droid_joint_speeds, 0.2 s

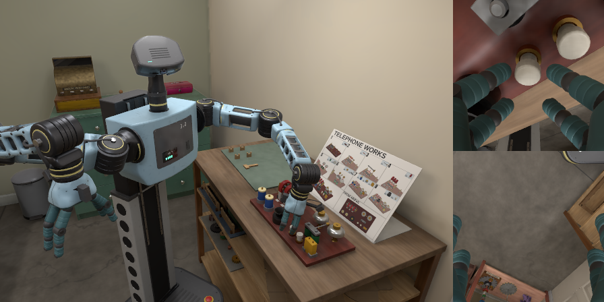R joints 62 125 -39 121 119 -104 -83, 250 -460 311, -1 1 -100, 0 100 1, 112, tips 19 -66 131, 19 66 131, -19 66 131, -19 -66 131. L joints 87 21 -102 69 -78 83 -30, 515 106 54, -19 -3 -98, 25 -97 -2, 29, tips 18 23 131, 19 -23 131, -19 -22 131, -19 21 131. Torso joints 692. Base. Camera 801 -739 735, -49 77 -41, 85 53 -1

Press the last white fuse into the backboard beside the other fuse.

[0.00, 0.00, 0.00, 0.00, 0.00, 0.00, 0.00, 0.00, 0.000, 0.000, 0.000, 0.000, 0.000, 0.000, 0.000, 0.000, 0.000, 0.000, 0.000, 0.000, 0.10, 0.04, 0.04, 0.07, 0.04, 0.10, 0.03, 0.74, 0.000, 0.000, 0.000, 0.000, 0.000, 0.000, 0.000, 0.000, 0.000, 0.000, 0.000, 0.000, 0.000, 0.000, 0.000, 0.00]
